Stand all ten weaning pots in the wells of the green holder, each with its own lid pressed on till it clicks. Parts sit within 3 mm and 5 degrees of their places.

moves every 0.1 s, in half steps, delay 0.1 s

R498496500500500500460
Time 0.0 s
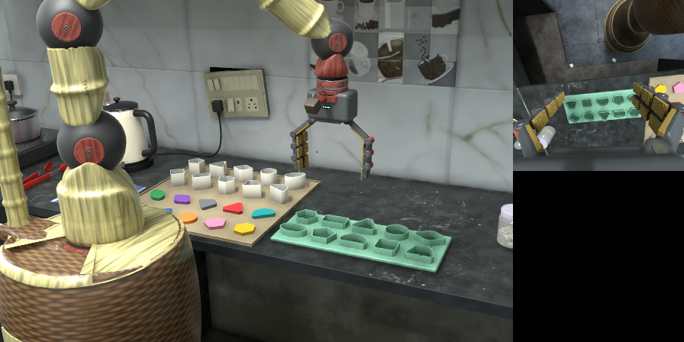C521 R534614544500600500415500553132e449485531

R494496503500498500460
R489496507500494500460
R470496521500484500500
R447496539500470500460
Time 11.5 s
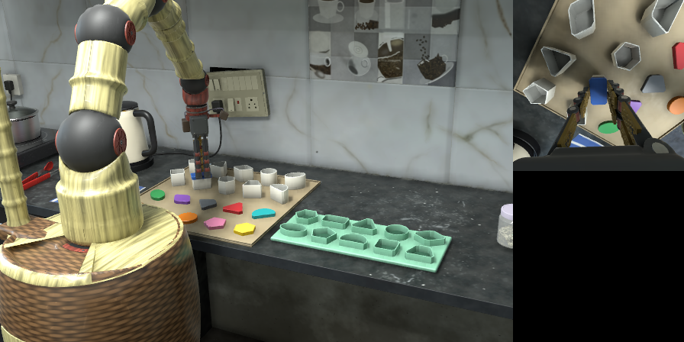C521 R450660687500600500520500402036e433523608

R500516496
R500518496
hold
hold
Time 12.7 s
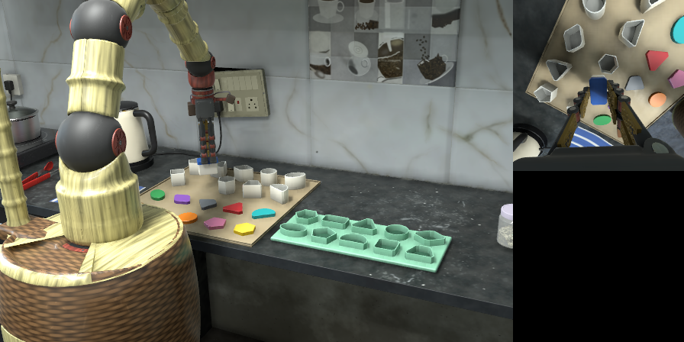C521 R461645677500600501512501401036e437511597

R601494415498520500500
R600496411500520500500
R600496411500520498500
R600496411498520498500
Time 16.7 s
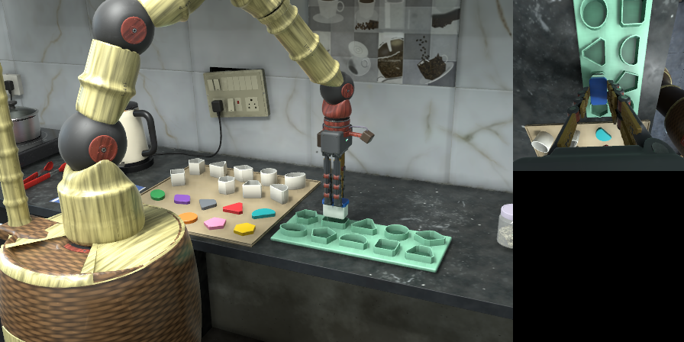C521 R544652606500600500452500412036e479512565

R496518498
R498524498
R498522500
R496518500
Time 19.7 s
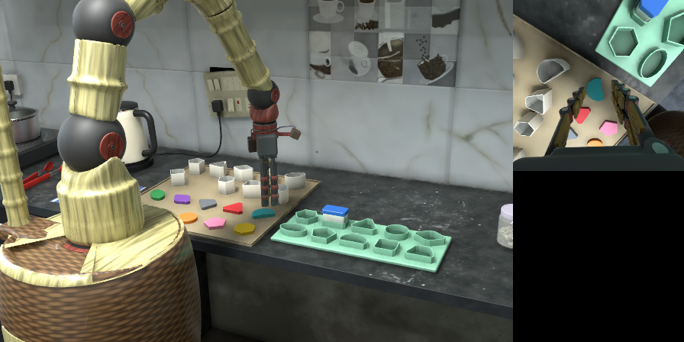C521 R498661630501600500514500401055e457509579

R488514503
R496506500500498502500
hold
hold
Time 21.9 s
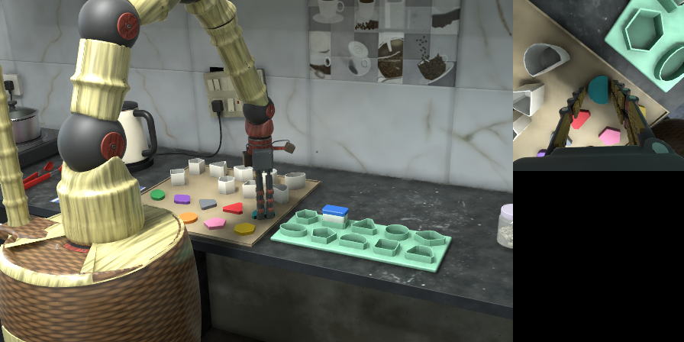C521 R496669630500600500519500402055e460514583

R500496498500502500477
hold
hold
hold
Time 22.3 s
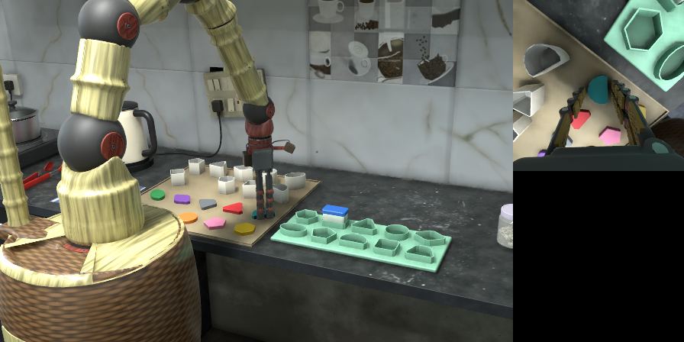C521 R496669630500600500518500402054e460514583

hold
R500498498
hold
hold
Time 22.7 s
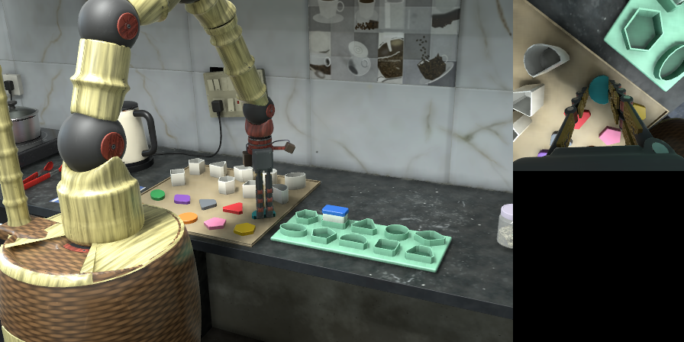C521 R496669630499600500518500402042e460514583

hold
hold
R500484500
R500466502502504498500
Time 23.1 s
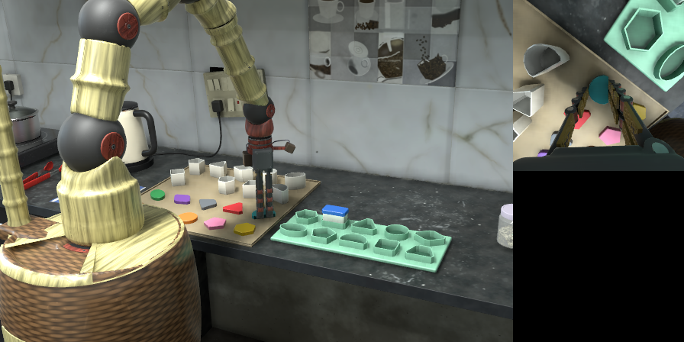C521 R496669630499600500518500402041e460514583

R505442514502518498500
R508426525500532500500
R516428547498552502500
R524442564498568502500
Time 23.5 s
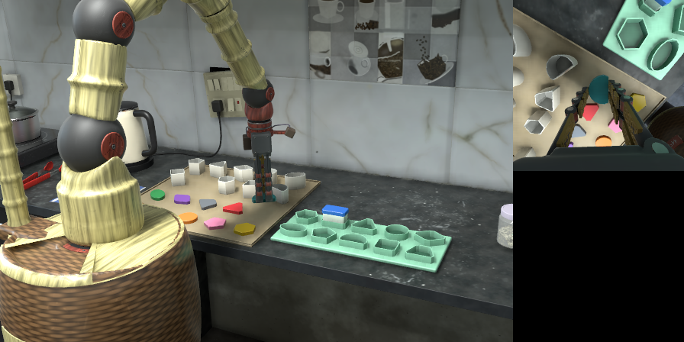C521 R498655636500600500495500400041e456508580

R526466572500576500500
R527482574500576500500
R522498566500574500500
R521506556502570498500
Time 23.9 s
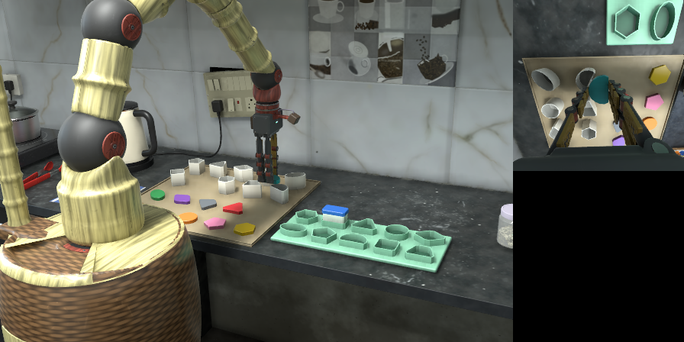C521 R504651652499600499443499418041e459512587

R516514541502558498500
R511512529502544500500
R505508516502528500500
R503506506502514500500
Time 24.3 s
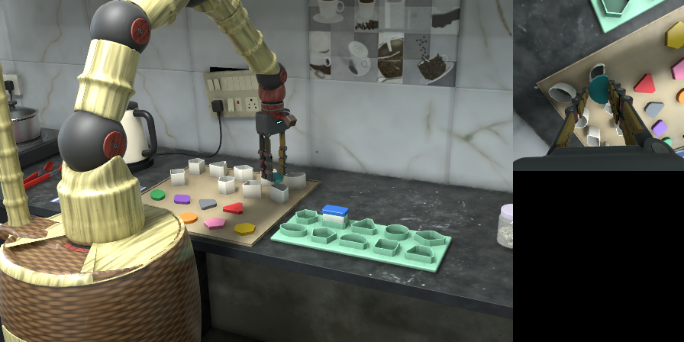C521 R506654659500600500419499442041e461517592

hold
hold
hold
hold
hold
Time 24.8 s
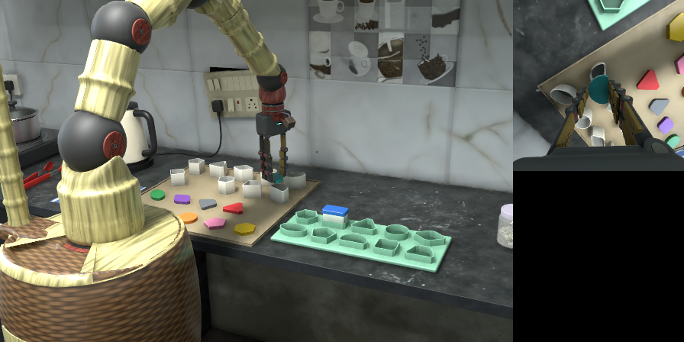C521 R507655659500600500418500443041e461518592

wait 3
R503498492
R509500485
R514504479
R516506476
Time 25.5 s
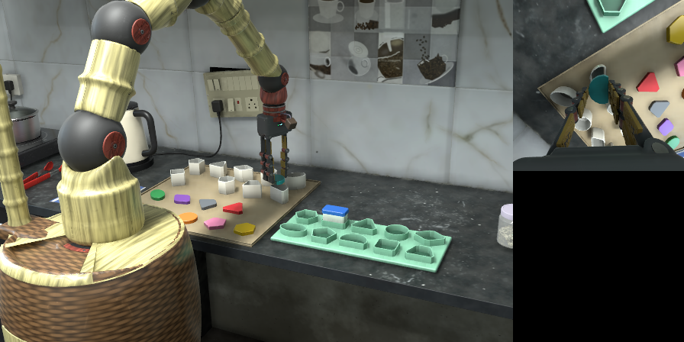C521 R508655657500600500418500443041e462518591

R512508481
R507508487
R503510494
R502510496
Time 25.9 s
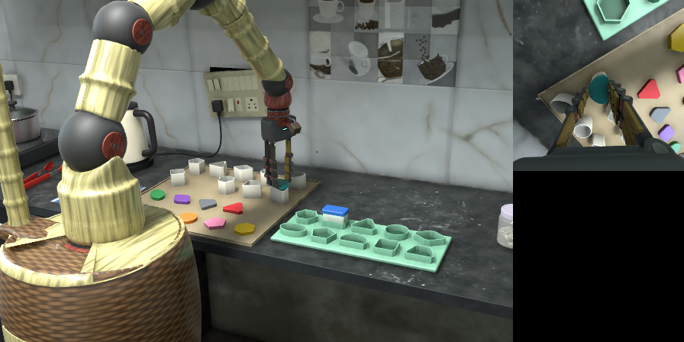C521 R510658655500600500418500443041e464519591

R500508498
R498508498
R498506498
R500504498
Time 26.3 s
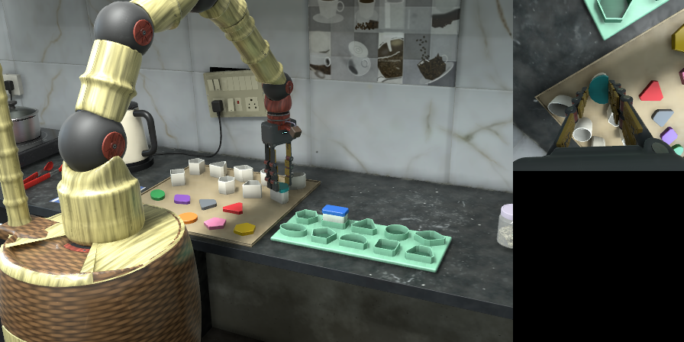C521 R510660655500600500418500443041e464520592

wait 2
R500506496
R500510496
R500514496
R500516496
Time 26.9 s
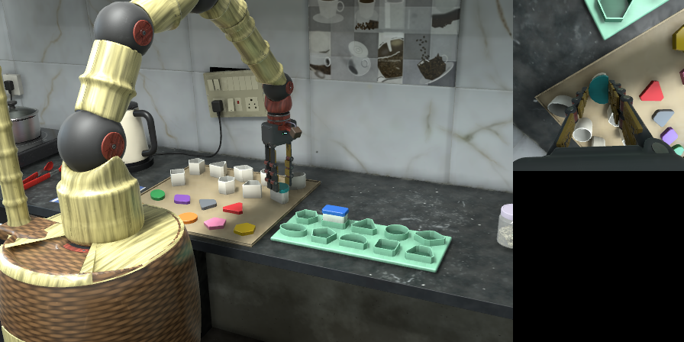C521 R510660655500600500418500443042e464521592

R500518498
hold
R498518496
hold
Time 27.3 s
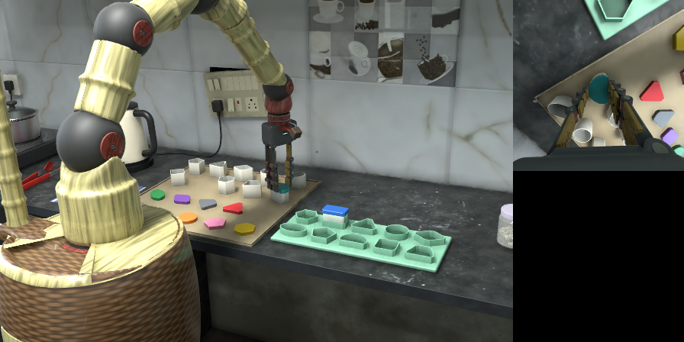C521 R510660655500600500418500443041e465521592

hold
R498494496
R500468496
R501438490
R506416479500498500500
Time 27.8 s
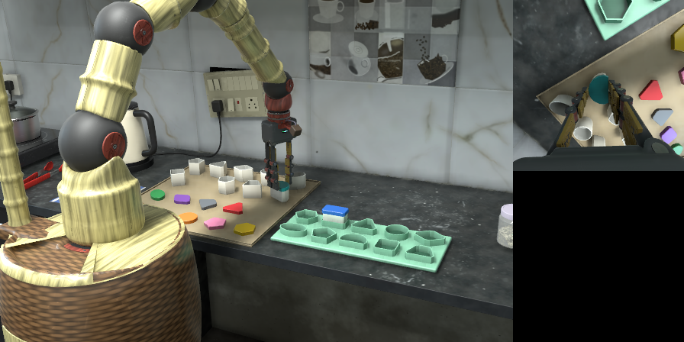C521 R511655655500600500418500443041e463517590

R520424454500492500500
R538442428500488500500
R554464405500484500500
R564480388498480500500
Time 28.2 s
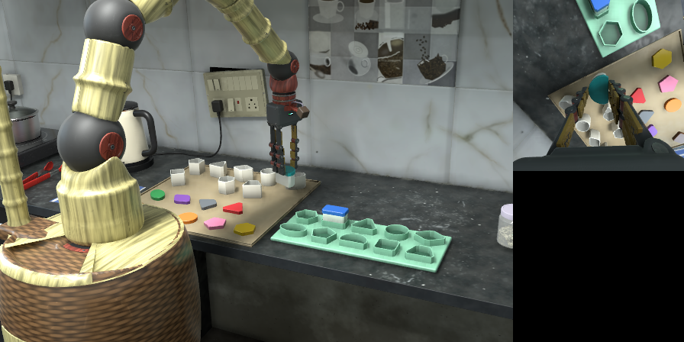C521 R517643641500600501423501437041e463508579

R568492380498480500500
R567496378498480500500
R567496378498480500500
R565498378498480498500
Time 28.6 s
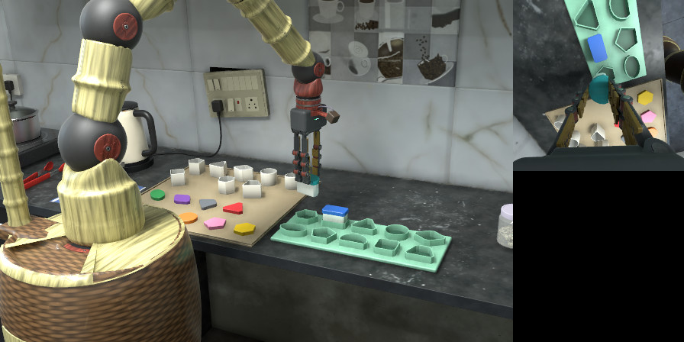C521 R532642615499600501433500426041e469505566

R566498380498480498500
R562500382498480498500
R557504393498480498500
R550510407498482498500
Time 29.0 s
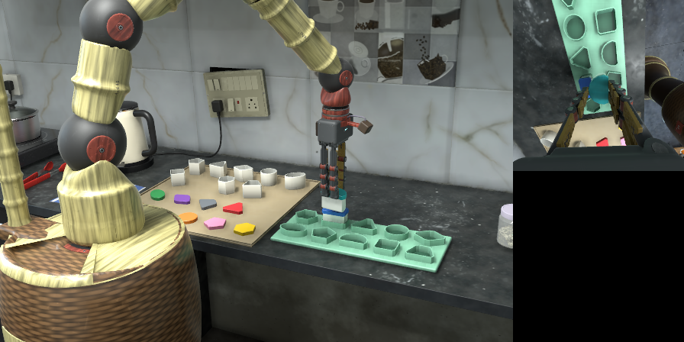C521 R545643591500600501445501417041e475504555

R538520430498486498500
R526530452498488498500
R514532473498492498500
R505526488
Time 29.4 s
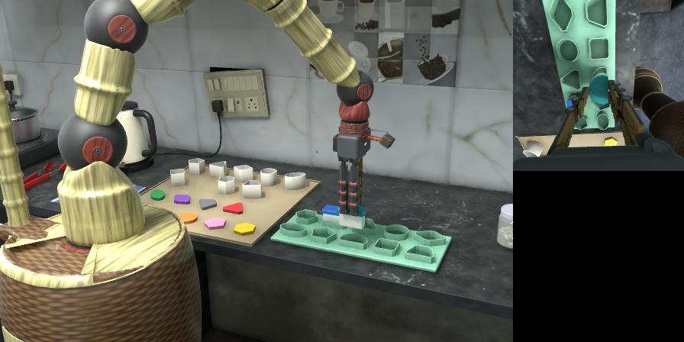C521 R552649579500600500452500412041e480508551

R500518496
R498510498
R498504498
hold
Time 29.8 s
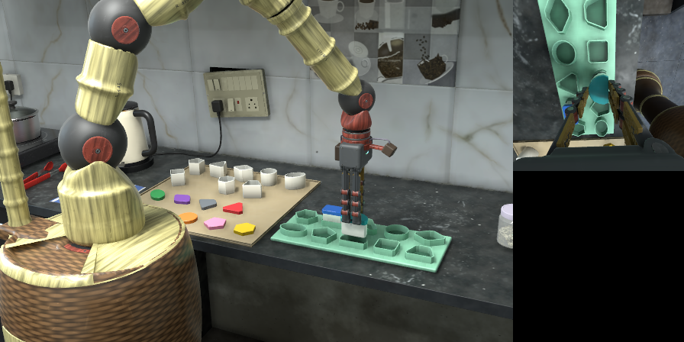C521 R552652579500600500452500412041e482509551

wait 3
R496496500
R494496503
hold
hold
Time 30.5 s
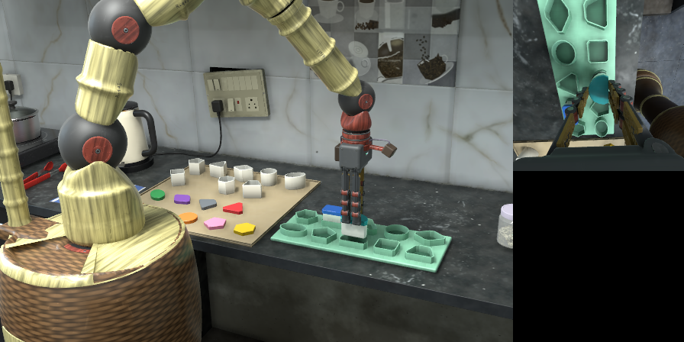C521 R552652579500600500452500412041e482509551

hold
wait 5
R496502498
R496506498
R496514498
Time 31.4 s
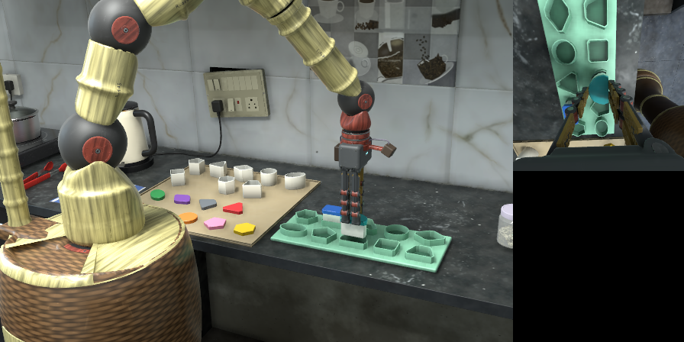C521 R551653579500600500452500412041e482510552

R498518498
R496522498
R498520500
R496514500
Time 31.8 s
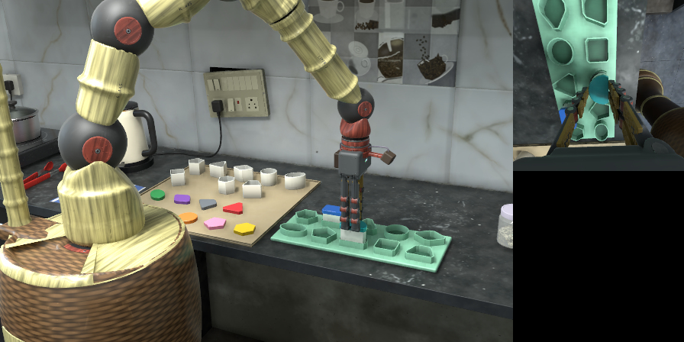C521 R551658579500600500452500412041e484512552

R498508500
hold
R496502498
hold
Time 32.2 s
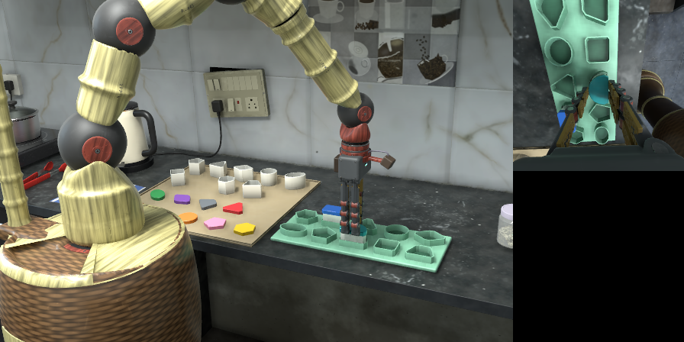C521 R551659579500600500452500412041e485513553

hold
R496500498500498500515
R496498498
hold
hold
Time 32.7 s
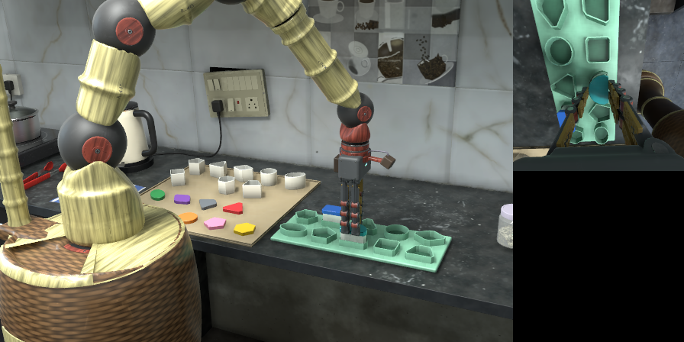C521 R551659579500600500453500412044e485513553

hold
hold
hold
hold
R492488503500502500500
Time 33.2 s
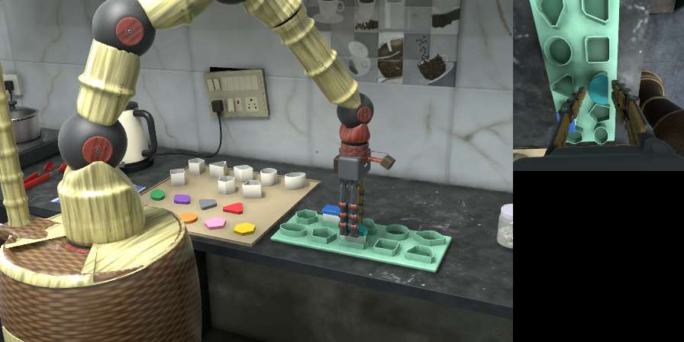C521 R551659579500600500453500412057e485513553

R485478509
R464466523500506500500
R441462537500510500500
R416470554500514500500
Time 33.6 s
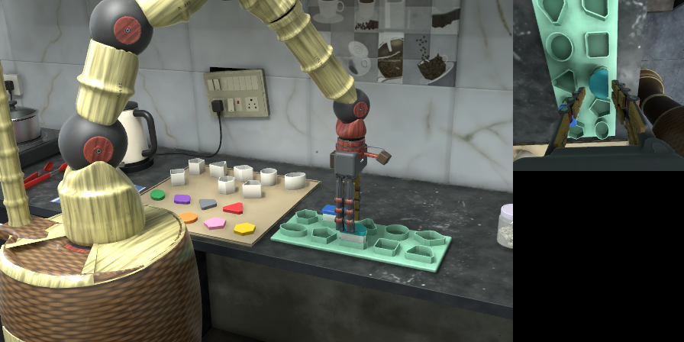C521 R546655582500600500450500413057e478508554

R400480567500516500500
R392490572500516502500
R390494572500516502500
R392496572502518502500
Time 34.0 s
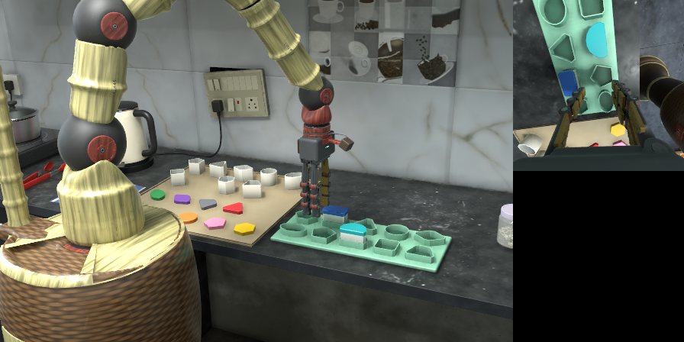C521 R526651597501600499440500420057e466503560

R390496574502518502500
R388498572500516502500
R390498574500516502500
R390498574502516502500
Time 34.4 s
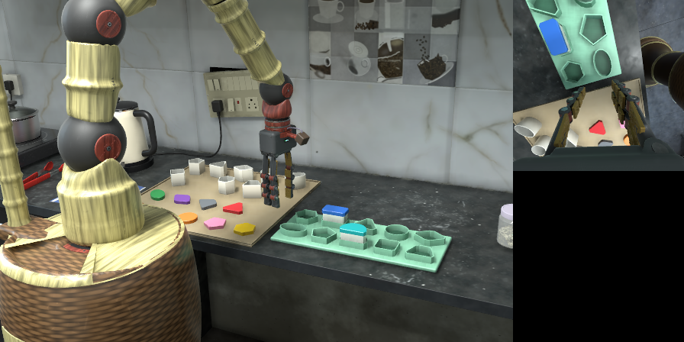C521 R502652613501600499431500428057e455501567

R390496574502516502500
R390496572502516502500
R392498572502518502500
R392498572500518502500
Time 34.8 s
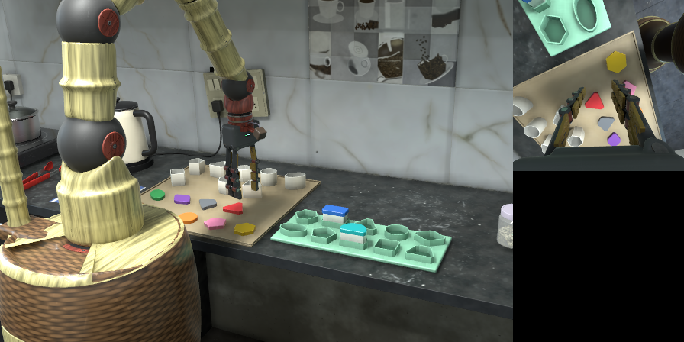C521 R479651629501600500422501437057e443500574

R392498574500516502500
R392498574502516502500
R394498574502516502500
R394498572502516504500
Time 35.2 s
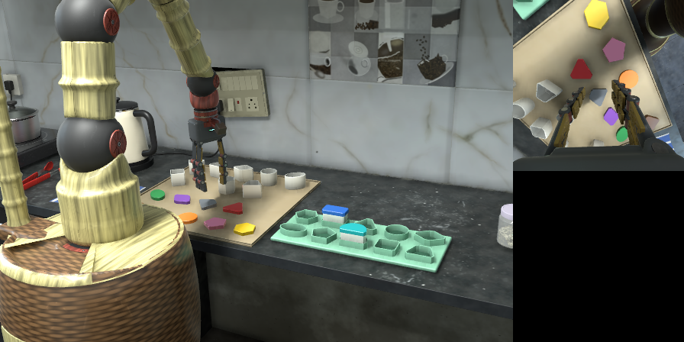C521 R456652645502600499415501447057e433502583

R392502572502518504500
R394512572502518502500
R398520571502516502500
R409528562502516502500
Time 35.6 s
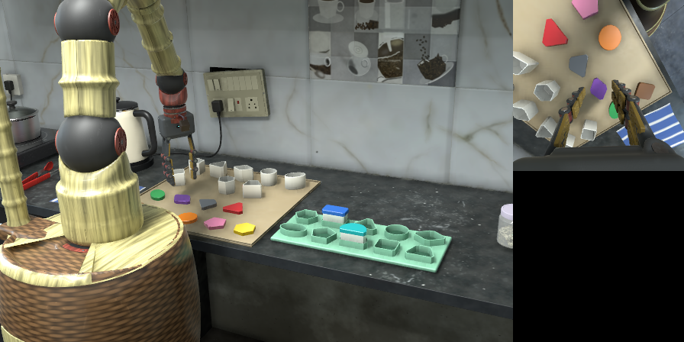C521 R434654661501600499409501459057e423507593

R422534553502514502500
R441534539502512502500
R460530526502508504500
R479520514502504504500
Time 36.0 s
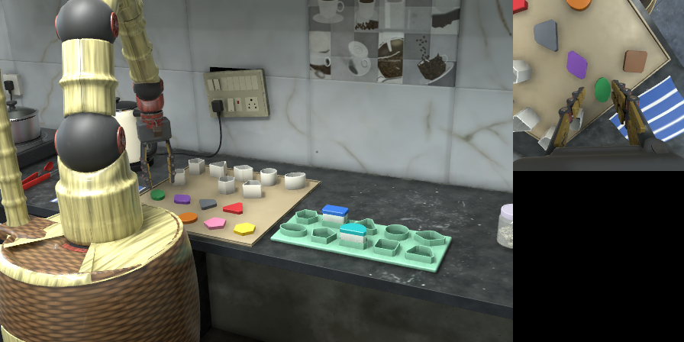C521 R418661672501600499405501468057e416515601

R492512505502502502500
R498504500
hold
hold
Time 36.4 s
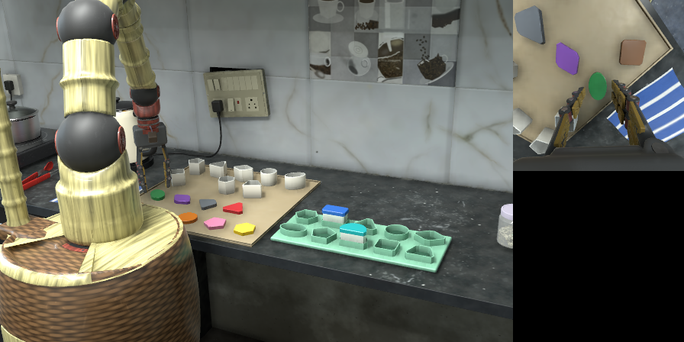C521 R416664673500600500405500469057e416516602

R500496498
hold
hold
R502496496
R504496496
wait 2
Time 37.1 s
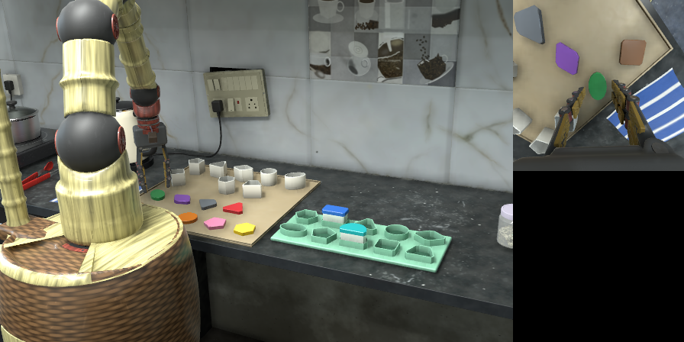C521 R416664673500600500405500469057e416516602

hold
R502502498500500500494
R502508498
R502516498
R502520498
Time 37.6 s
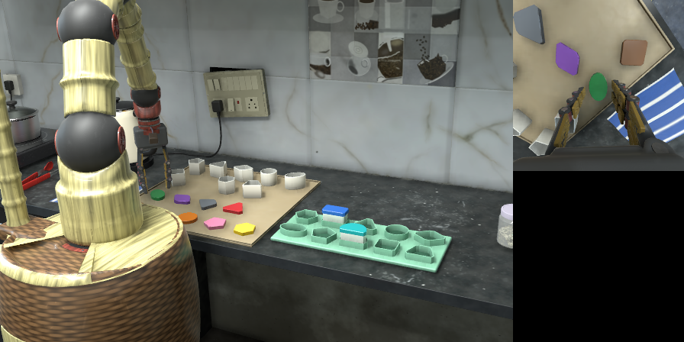C521 R417665673500600500405500469054e416518604

R502516498
R502510498
hold
R500498496
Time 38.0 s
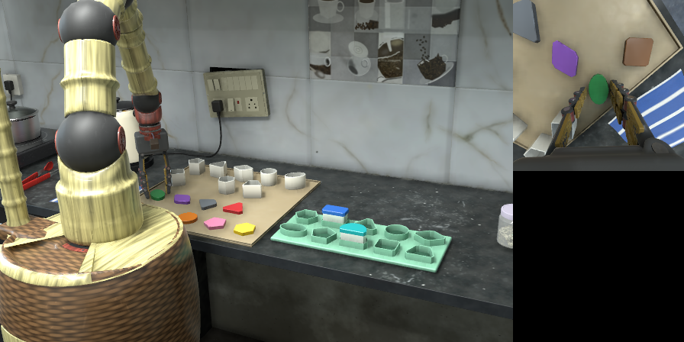C521 R417669673500600500405500469051e416520605

hold
hold
R502496498500500500483
hold
hold
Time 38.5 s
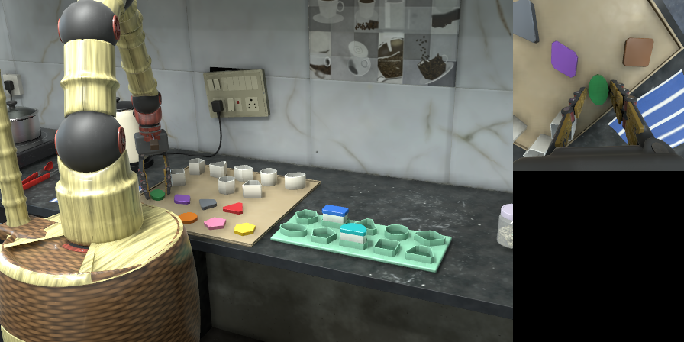C521 R417669673500600500405500469051e416520605

R500496498
hold
hold
hold
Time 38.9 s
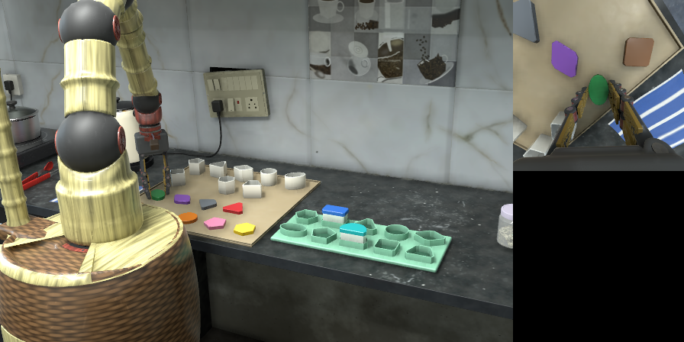C521 R417669673500600500405500469043e416520605

hold
hold
hold
R502484498
R506470497500498500500
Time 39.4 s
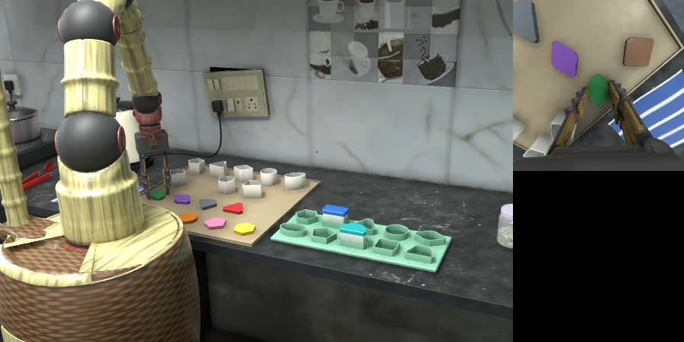C521 R417669673500600500405500469042e416519605

R522448498500492500500
R542432498500482500500
R572428502500470500500
R599440501500460500500
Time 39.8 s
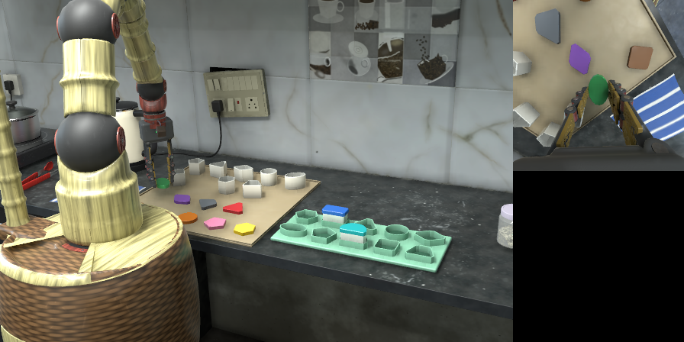C521 R426656673500600500410500457042e421512599

R617458504498454500500
R625474505500450500500
R629486505500450498500
R629494503500450498500
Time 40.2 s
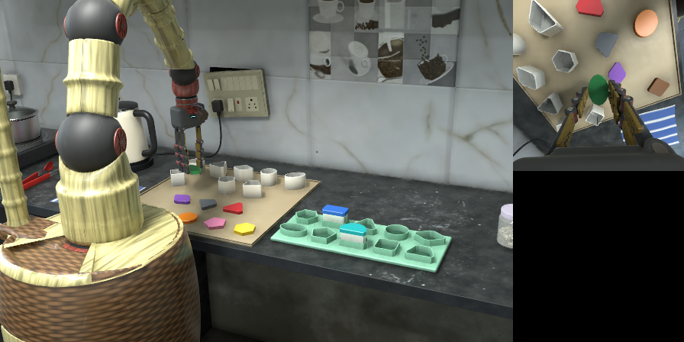C521 R452650674499600500431499428042e433511598

R629496503500450498500
R629498503502450498500
R629498503502450498500
R629500503502450498500
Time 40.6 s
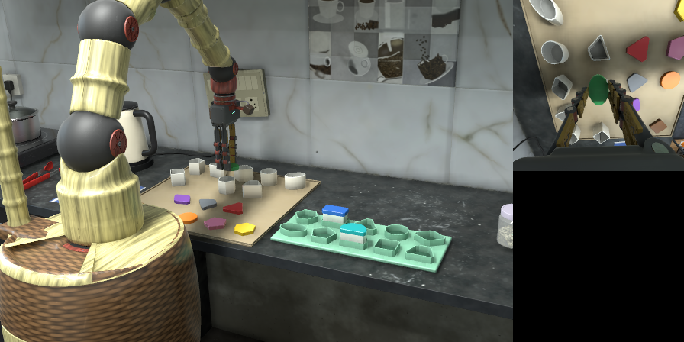C521 R479650675499600500461499408042e447516599

R627500505500450498500
R621502503500452498500
R609508502502454498500
R593512502502456498500
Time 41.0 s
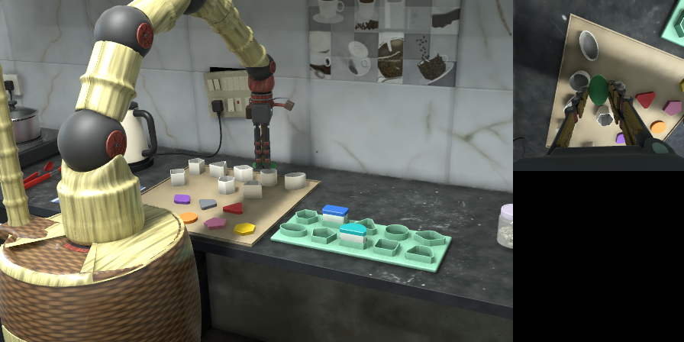C521 R505651676499600500496499400042e460524600

R568512500502464498500
R546512500502474498500
R524510500500486500500
R510504499500494500500
